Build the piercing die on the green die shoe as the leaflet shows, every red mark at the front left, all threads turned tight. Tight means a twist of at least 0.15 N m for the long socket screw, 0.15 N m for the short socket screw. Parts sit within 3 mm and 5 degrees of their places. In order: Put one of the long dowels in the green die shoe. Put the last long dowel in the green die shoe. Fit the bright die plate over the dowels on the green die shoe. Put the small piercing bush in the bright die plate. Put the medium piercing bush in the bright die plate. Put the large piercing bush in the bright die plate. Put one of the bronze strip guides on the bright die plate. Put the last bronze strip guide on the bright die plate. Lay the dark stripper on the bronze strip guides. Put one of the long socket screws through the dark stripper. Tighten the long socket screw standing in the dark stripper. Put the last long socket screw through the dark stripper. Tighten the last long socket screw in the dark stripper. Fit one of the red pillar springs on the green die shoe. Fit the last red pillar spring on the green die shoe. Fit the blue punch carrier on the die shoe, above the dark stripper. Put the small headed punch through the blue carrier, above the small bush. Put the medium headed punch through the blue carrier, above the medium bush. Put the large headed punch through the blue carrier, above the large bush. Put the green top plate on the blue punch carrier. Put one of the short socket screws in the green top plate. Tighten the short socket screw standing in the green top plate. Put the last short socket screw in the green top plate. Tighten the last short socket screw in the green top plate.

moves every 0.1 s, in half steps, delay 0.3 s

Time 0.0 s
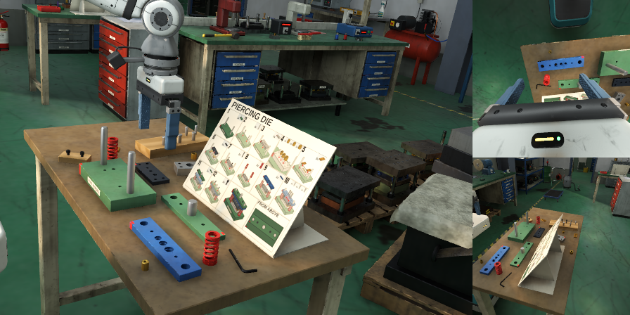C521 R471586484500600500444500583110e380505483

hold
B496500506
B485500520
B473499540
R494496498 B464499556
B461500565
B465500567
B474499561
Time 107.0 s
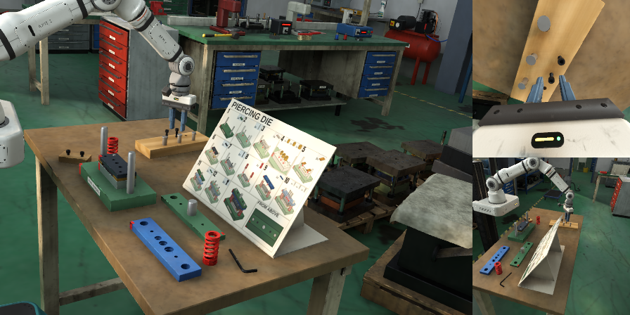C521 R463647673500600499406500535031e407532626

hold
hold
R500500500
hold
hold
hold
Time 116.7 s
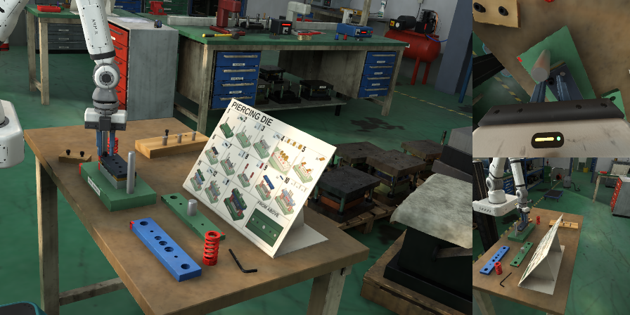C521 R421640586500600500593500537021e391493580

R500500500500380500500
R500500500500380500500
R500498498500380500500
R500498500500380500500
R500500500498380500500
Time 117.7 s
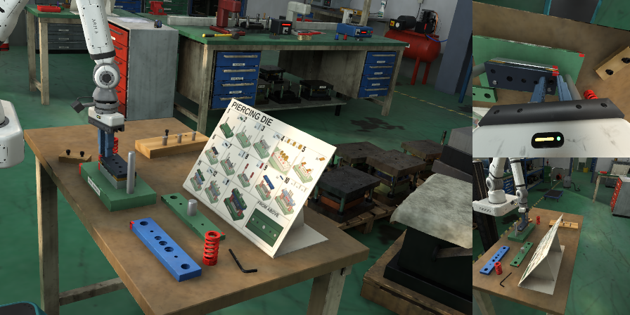C521 R421640586500600500413500549021e391493580

R500500500500380500500
R500500498500380500500
R500500500500380500500
R500500500500380500500
R500500500500380500500
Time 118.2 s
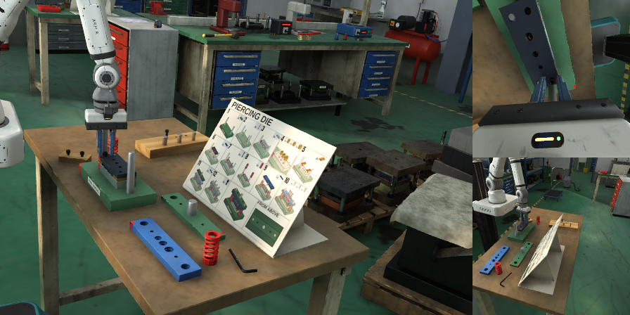C521 R421640586500600500418500443021e391493580

R500498500500390498479
R500498500500430498500
hold
hold
R498500500500510500500
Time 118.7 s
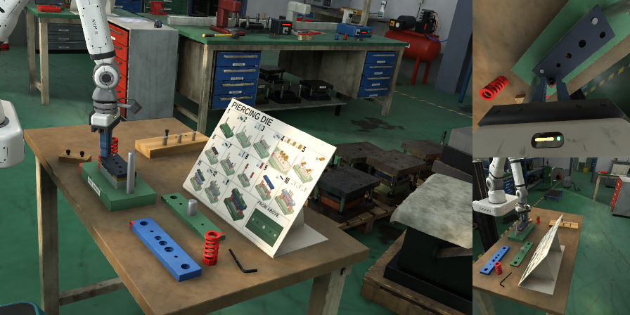C521 R421640586501600500500500400013e391493580

R498500500500550500500
R498500500500594502500
R498500502502616500500
R500500502502620500500
R500500502502620500500
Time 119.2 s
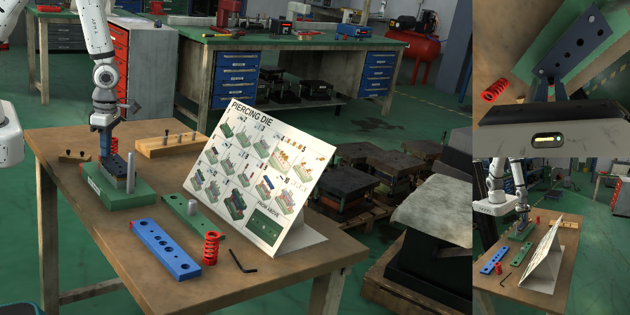C521 R421640586500600500467500406012e391493580

R500500502502622500500
R500500502502622500500
R500500502502620500500
R500500502502620500500
R502500502502620500500
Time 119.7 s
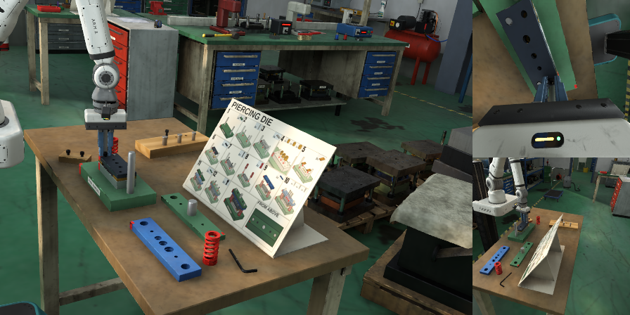C521 R421640586500600500400500500012e391493580

R502500502502620500500
R502500502502622500500
R502500502502622500500
R502500502502620500500
R504500502502620500500
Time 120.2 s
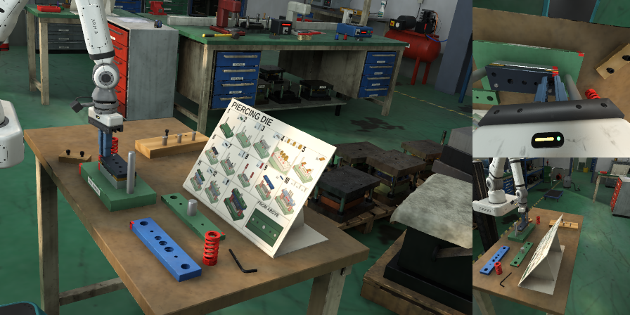C521 R420640586500600500457500590012e391493580

R504500502502620498500
R504498500500620498500
R504498500502620498500
R502498500502620498500
R502498500500620500500
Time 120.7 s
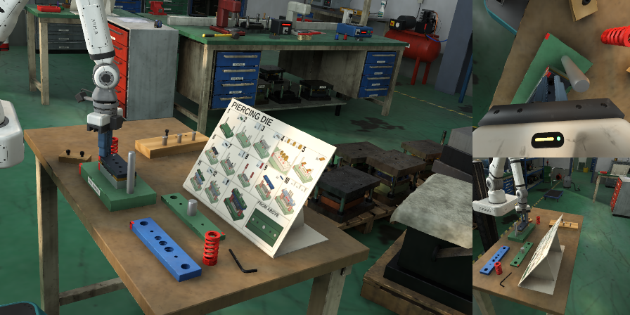C521 R420640586500600500562500578012e391493580

R502498500500620500500
R502498498502620498500
R502498498502620498500
R500498498500620500500
R500498498500620500500
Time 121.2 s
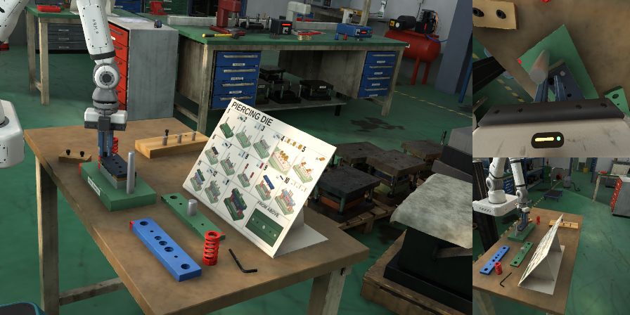C521 R421641586500600500597500478012e392493580

R500498500500612500500
R500498500500570500500
R500498500500526500500
hold
hold
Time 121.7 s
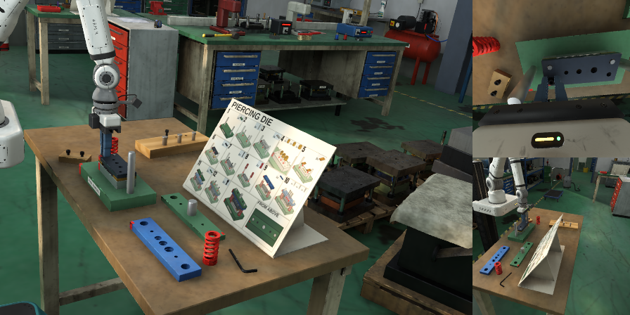C521 R421641586500600500547500412012e392493580

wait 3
R498496500
hold
hold
R498496500500500500510
R498496500500492500509
R500496500500450500500
R500500500500406500500
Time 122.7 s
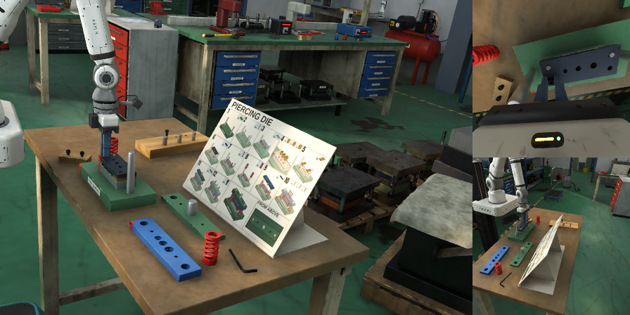C521 R421641586500600500545500411014e391493580

R500500500500384500500
R500500500498380500500
R500500500498380500500
R500500500500380500500
R500500500500380500500
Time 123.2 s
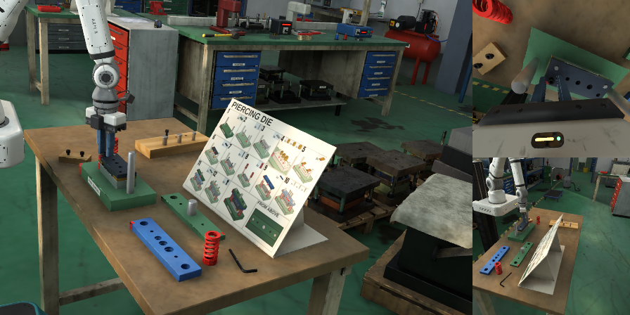C521 R421640586500600500596499471021e391493580

R500500500498380500500
R500500500498380500500
R500500500500380500500
R500498500500380500500
R500498500498380500500
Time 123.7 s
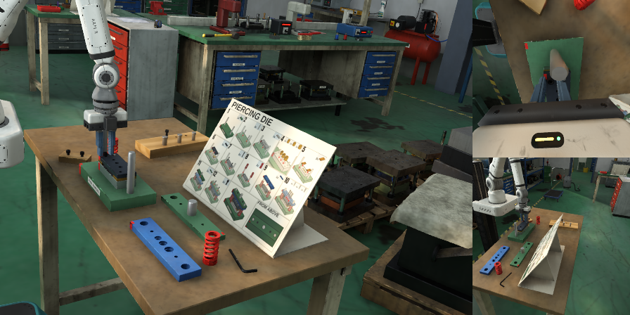C521 R421640586501600500568500574021e391493580

R500500500498380500500
R500500500498382500500
R500500498498382500500
R498500500500380500500
R498500500500380500500
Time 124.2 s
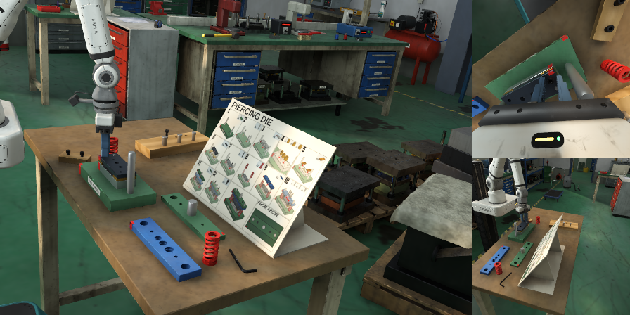C521 R421640586501600500464500593021e391493580

R500500500498380500500
R500498500498380500500
R500498500498380500500
R500500500500380500500
R500500500500380500500
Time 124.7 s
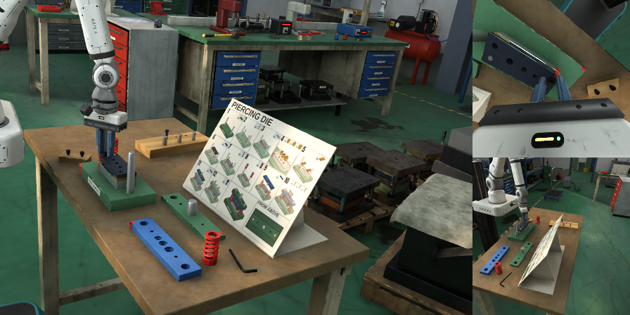C521 R421640586500600500400500508021e391493580

R500500500498380500500
R500500500498380500500
R500500500500380500500
R500500498500390500479
R500500498500430500500
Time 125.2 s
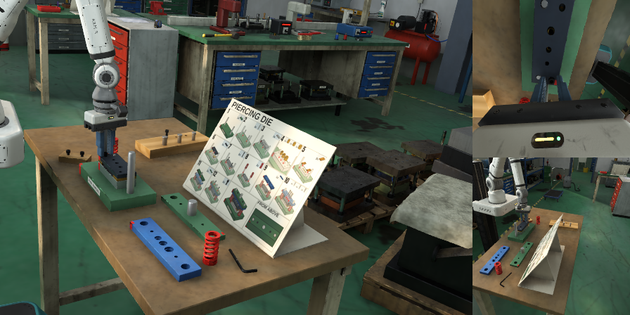C521 R421640586500600500450500414021e391493580

hold
hold
R500498502500510500500
R500498502500550500500
R500498502500594500500
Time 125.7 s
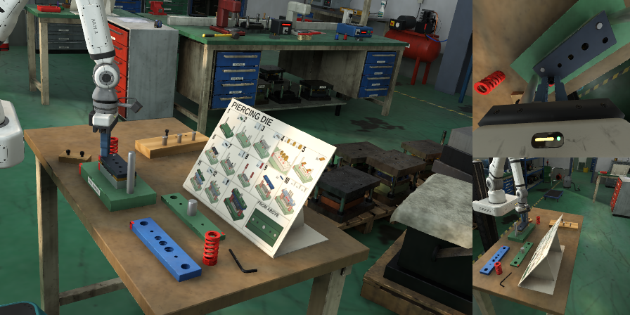C521 R421640586500600500501500400011e391493580

R500498502502616500500
R500498502502622498500
R500498502500622500500
R500498502500620500500
R500498502502620500500
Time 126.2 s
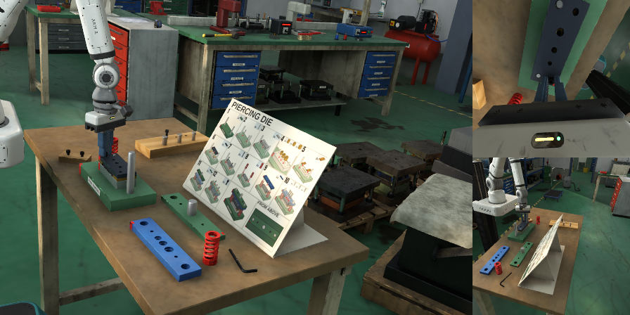C521 R421640586500600500428500430011e391493580

R500498502502622500500
R500498502502622500500
R500498502502620500500
R500498502502620500500
R500498502500620500500
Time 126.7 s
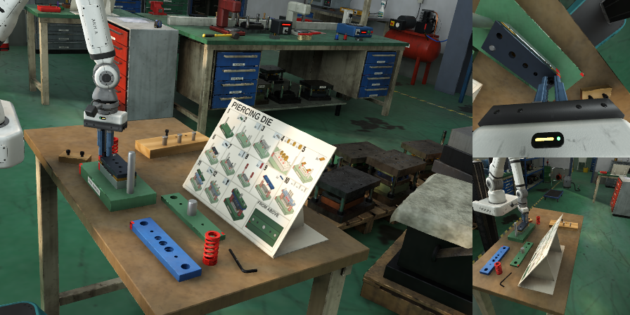C521 R421640586500600500411500545011e391493580

R500498502500620500500
R500498502502620498500
R502498502502620498500
R502498502502620500500
R502498502502620500500
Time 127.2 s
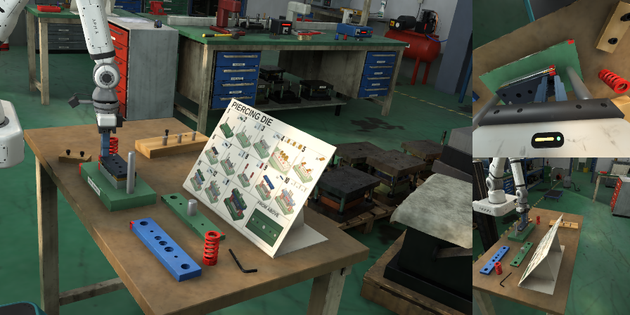C521 R421640586500600500490500600011e391493580

R502498500502620500500
R502498500502620498500
R502498500502620498500
R500498500500620498500
R500498500500620500500
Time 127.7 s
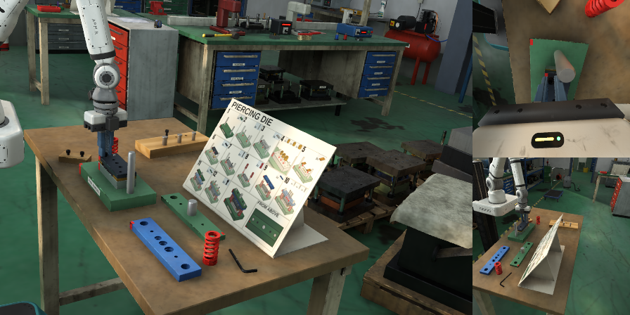C521 R421640586500600500585500552011e391493580

R500498500502620500500
R500496500502620498500
R500496500500620500500
R500496500500612500500
R500496500500570500500
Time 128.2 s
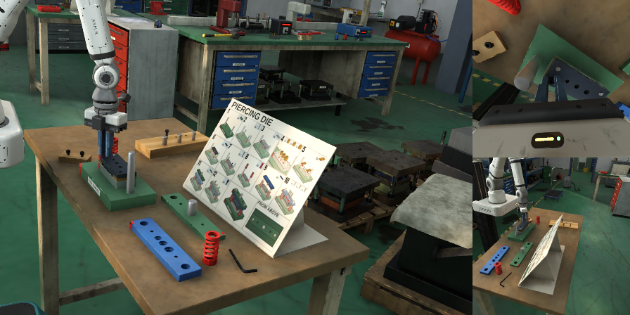C521 R421640586500600500584500446011e391493580

R500496500500526500500
hold
hold
hold
hold
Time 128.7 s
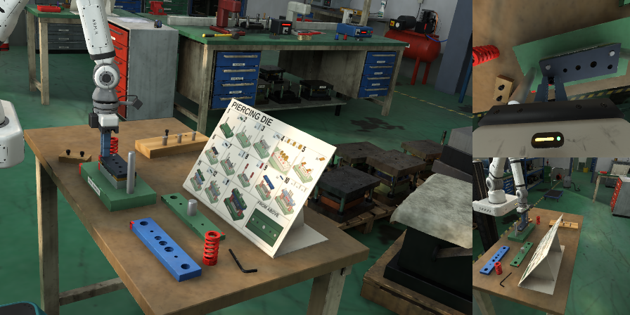C521 R421641586500600500544500410011e391493580

hold
hold
R500494500
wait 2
R500494500500500500510
R500494500500492500500
R500494500500450498500
R500494500500404498500
R498500500500384500500
R500502500498380502500
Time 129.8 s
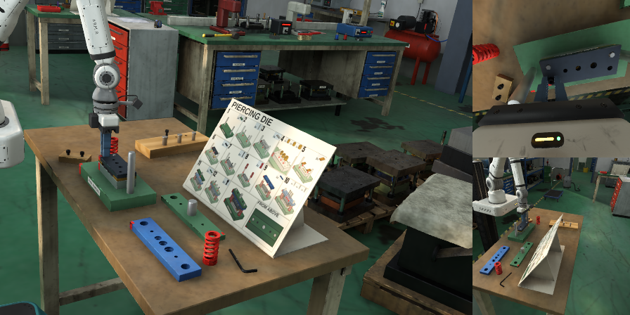C521 R421640586501600500565499424021e391493580

R500500500498380502500
R498500500500380500500
R500500500500380500500
R500500500500380500500
R500500500500380500500
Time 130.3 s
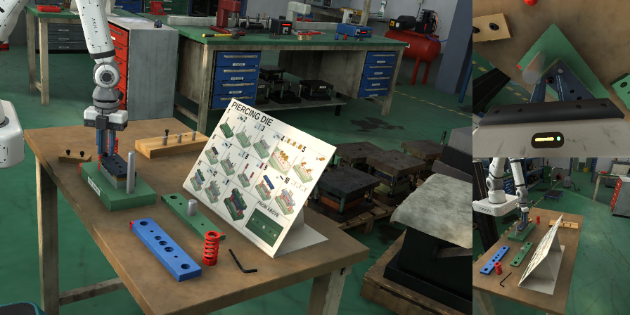C521 R421640586500600500599500514021e391493580

R500500500498380500500
R500498500498380500500
R500498500500380500500
R500500500500380500500
R500500500498380500500
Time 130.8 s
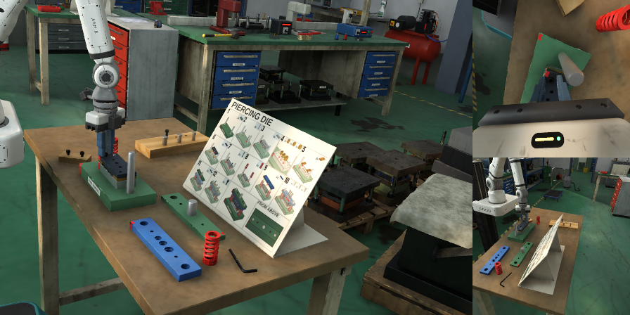C521 R421640586500600500519500598021e391493580

R500500500498380500500
R500500500500380500500
R500500498500380500500
R500500500498380500500
R500498500498380500500
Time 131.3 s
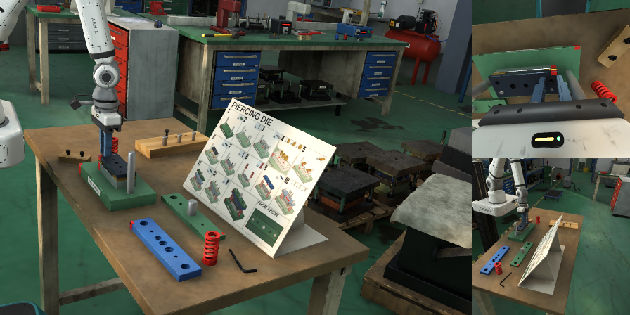C521 R421640586500600500427500568021e391493580

R500498500500380500500
R500500500500380500500
R498500500500380500500
R500500500500380500500
R500500500500380498500
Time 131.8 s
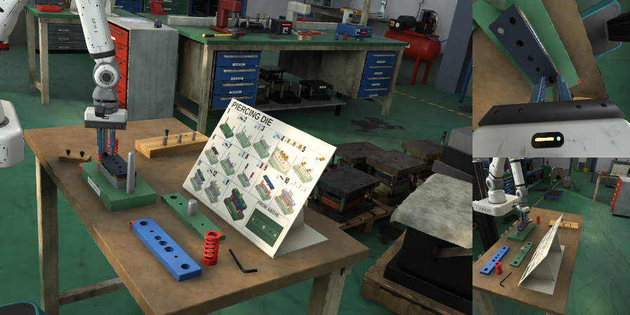C521 R421640586500600500407500464021e391493580

R500500500498380498500
R500498500498388500479
R500498500500430500500
hold
hold
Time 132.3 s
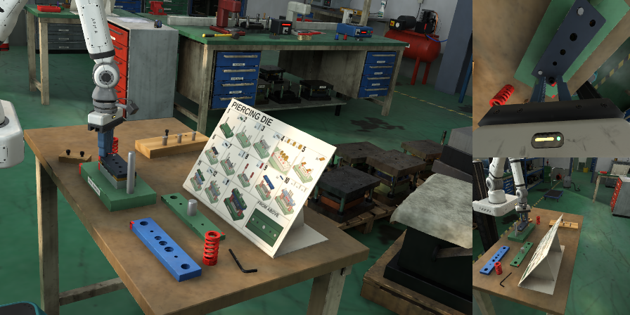C521 R421640586500600500490500401020e391493580

R500500500500510500500
R500500500500550500500
R500500500500594500500
R500500500502616500500
R500500502502620500500
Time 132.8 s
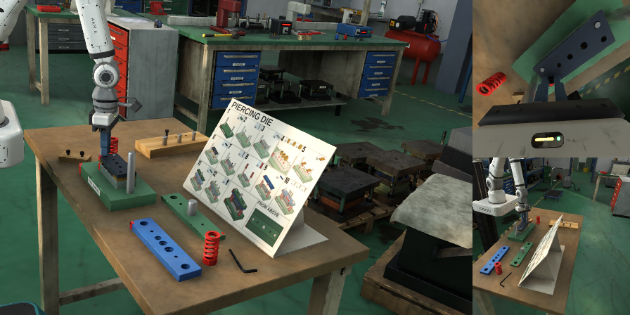C521 R421640586500600500485500401011e391493580

R500500502500620500500
R500500502500620500500
R500500502502620500500
R500500502502620500500
R500500502502620500500
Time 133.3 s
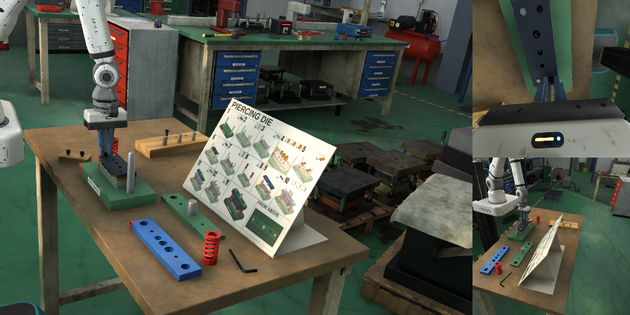C521 R421640586500600499405500469011e391493580

R500500502502620500500
R502500502502620500500
R502500502500620500500
R502500502500620500500
R502500502500620498500
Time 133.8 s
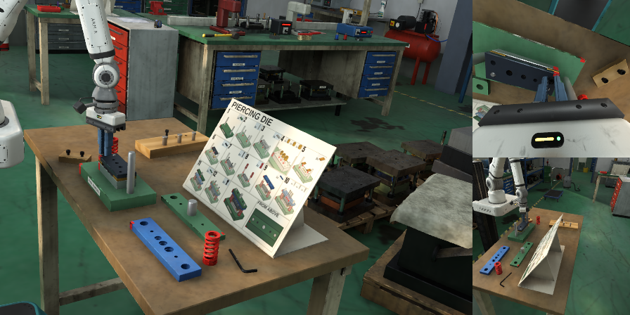C521 R421640586500600500430500572011e391493580

R502500502500620498500
R502500500502620498500
R502500500502620500500
R502500500502620500500
R502498500500620500500
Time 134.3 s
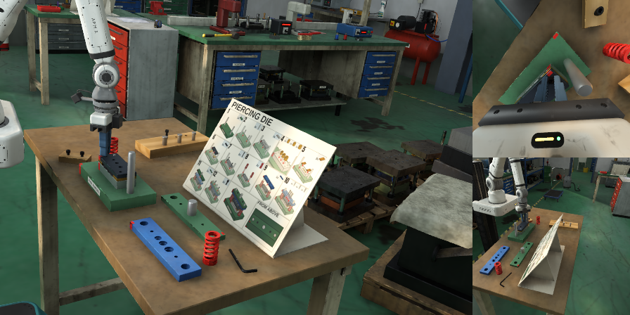C521 R420640586500600500535500594011e391493580

R502498500500620498500
R502498500500620498500
R502498500502620498500
R500498500502620498500
R500498500500620500500
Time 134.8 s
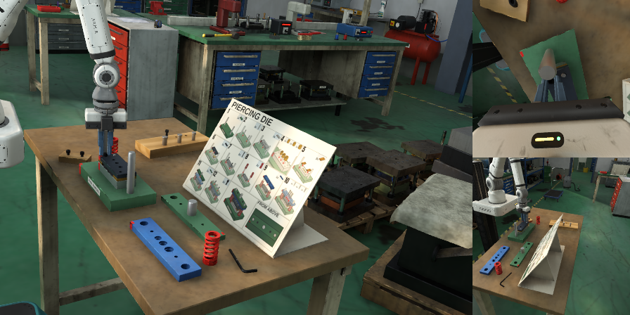C521 R421640586500600500600500510011e391493580

R500498500500620500500
R500498500500612500500
R500498500500570500500
R500498500500526500500
hold
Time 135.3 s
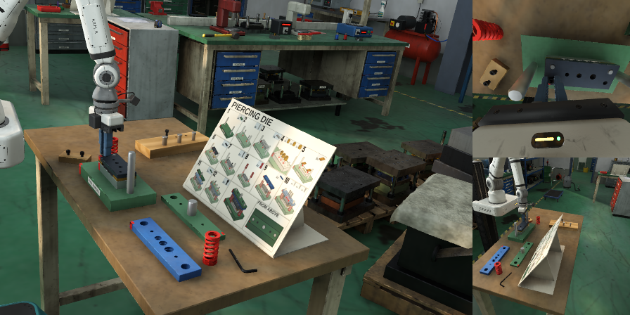C521 R421640586500600500554500416011e391493580

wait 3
R500500500
hold
hold
R500500500500500500510
R500500500500492500500
R500500500500450500500
R500500500500404500500
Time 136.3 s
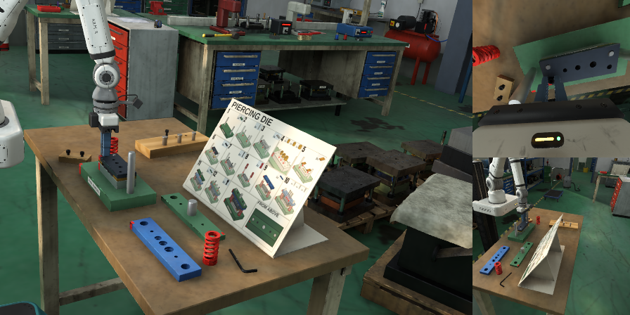C521 R421640586500600500545500410011e391493580

R500500500500384500500
R500500500500382500500
R500500500498380500500
R500500500498380498500
R498500500500380500500
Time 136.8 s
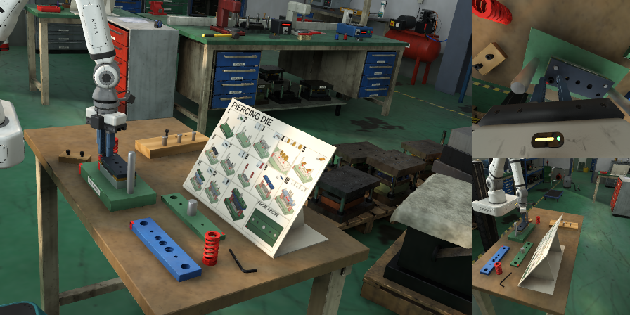C521 R421640586500600500598500480021e391493580

R498498500500380500500
R500500500500380500500
R500500500498380500500
R500500500498380500500
R500498500500380500500
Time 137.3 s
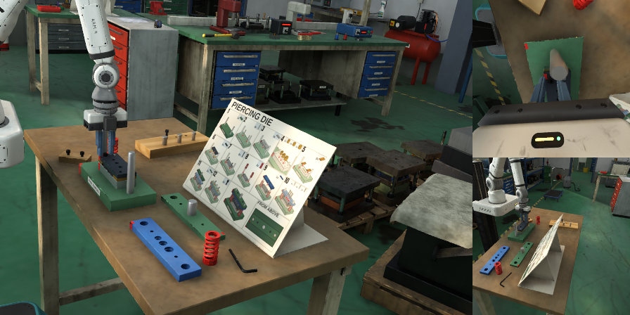C521 R421640586501600500569499573021e391493580

R500500500500380500500
R500500500498380500500
R500500500498380500500
R500500500498380500500
R500500498498380500500
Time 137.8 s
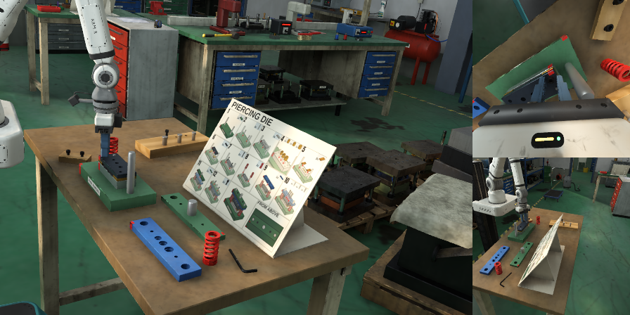C521 R421640586501600500454500589021e391493580

R500500500500380500500
R500498500500380500500
R500498500498380500500
R500500500498380500500
R500500500500380500500
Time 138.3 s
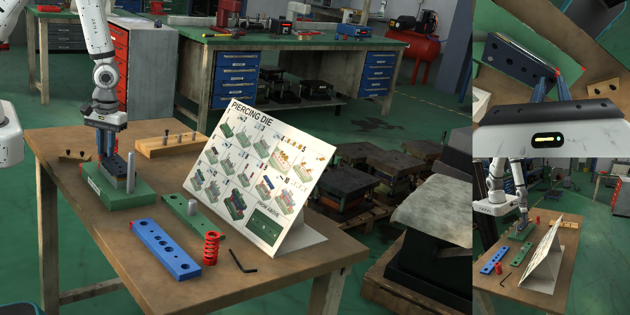C521 R421640586500600500400500509021e391493580

R500500500500380500500
R500500500500382500500
R500500500498380500500
R500500500498388500479
R500498500500430500500
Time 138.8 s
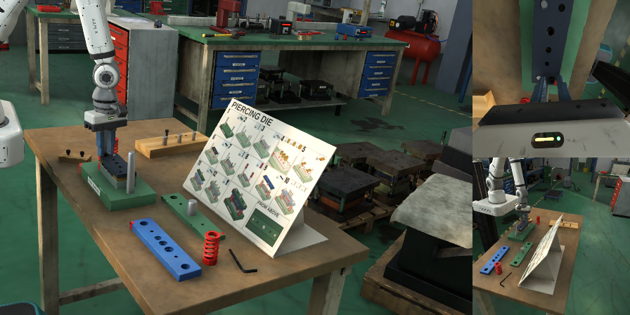C521 R421640586500600500449500414021e391493580

hold
hold
R500500502500508500500
R500500502500550500500
R500500502502596498500
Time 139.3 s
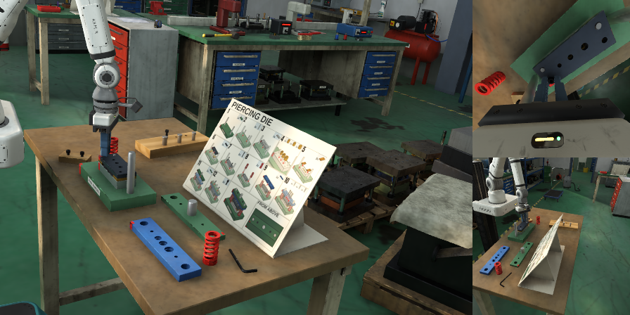C521 R421640586500600500499500400011e391493580

R500500502502618498500
R500500502502622500500
R500500502502622502500
R500500502502622500500
R500500502500622500500
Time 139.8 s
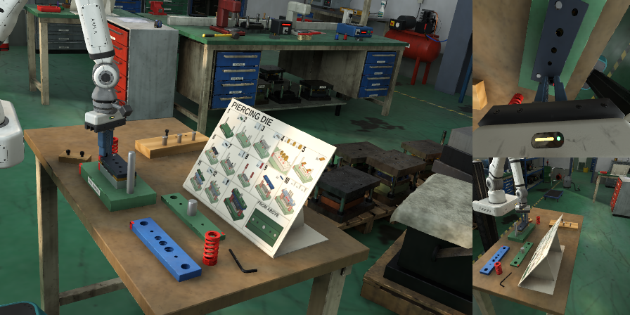C521 R421640586501600500428500431010e391493580

R500500502500622500500
R500500502502622500500
R500500502502622500500
R502500502502622500500
R502500502502620500500
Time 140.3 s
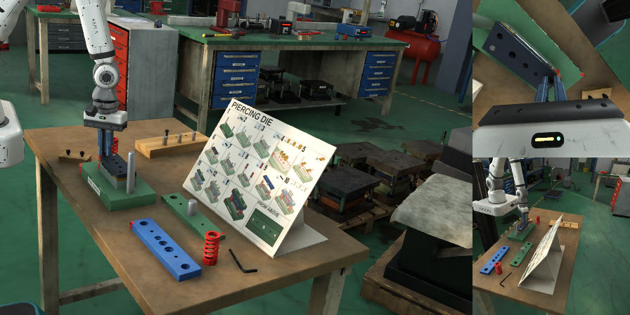C521 R421640586500600500406500535010e391493580

R502500502502620498500
R502500502500622498500
R502500502500622500500
R502500502502620500500
R502500500502620498500
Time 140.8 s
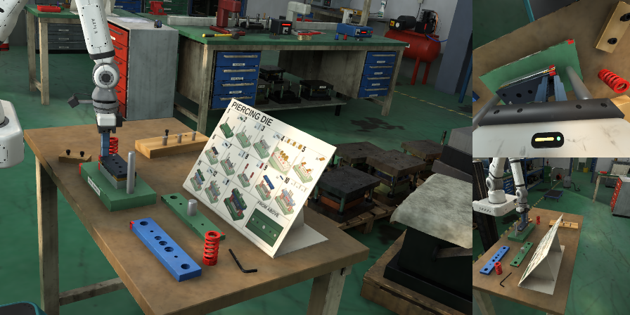C521 R421640586500600499502501600010e391493580

R502498500502622498500
R502498500502622500500
R502498500502620500500
R502498500500620498500
R500498500500620498500
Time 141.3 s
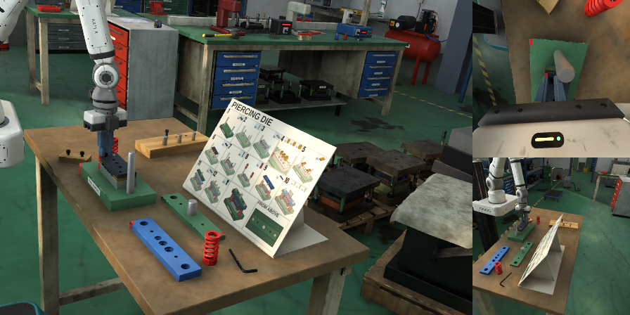C521 R421640586500600500586500551010e391493580

R500498500502620498500
R500498500502620500500
R500498500500620500500
R500498500500612500500
R500498500500570500500
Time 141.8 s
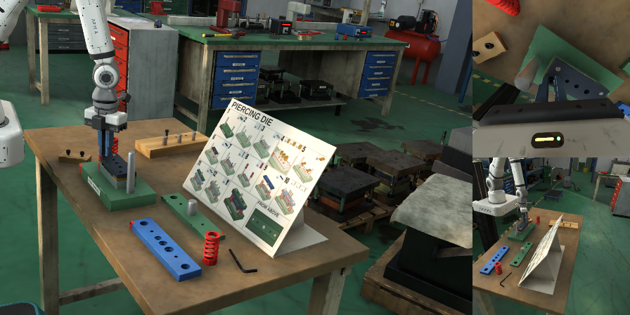C521 R421640586500600500583500445010e391493580

hold
R500498500500504500500
hold
hold
R500498500500500500511
